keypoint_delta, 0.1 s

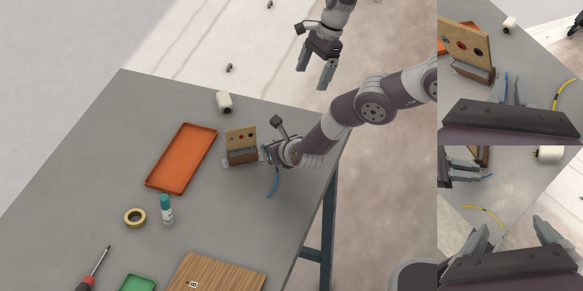R 161 1278 1546, -34 91 -24, -46 6 88, 94. L 40 1367 1375, -35 57 74, 91 0 42, 22. Camera 2204, -5 70 71, 100 7 0

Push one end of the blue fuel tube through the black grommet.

R500500500500500500500500500 L500502500496500497504500501
